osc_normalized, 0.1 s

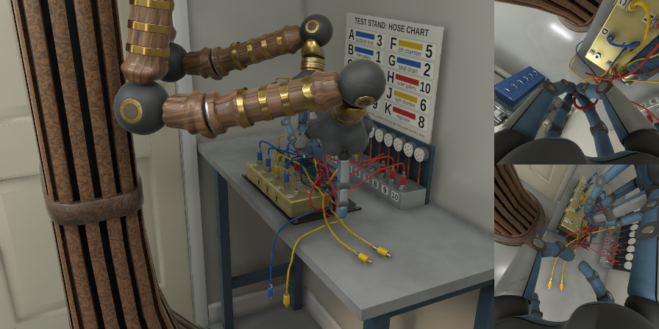R 371 -285 1070, 19 67 -72, 97 -26 1, 17, tips 0 -18 162, 143 0 160, 0 18 163, -146 0 157. L 389 -152 1047, -27 -31 -91, 25 89 -38, 8, tips 0 13 178, 14 -1 179, 0 -15 179, -13 0 179. Camera -202 -1204 1485, 35 86 -38, 92 -39 -3

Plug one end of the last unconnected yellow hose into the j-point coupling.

[0.026, -0.053, -0.071, -0.084, -0.003, 0.046, 0.83, 0.000, 0.000, 0.000, 0.000, 0.000, 0.000, 0.000, 0.000, 0.000, 0.000, 0.000, 0.000, -0.007, 0.009, -0.012, 0.042, -0.056, -0.089, 1.00, 0.000, -0.006, -0.006, -0.006, 0.006, -0.012, 0.000, 0.006, -0.012, 0.006, 0.000, -0.006]
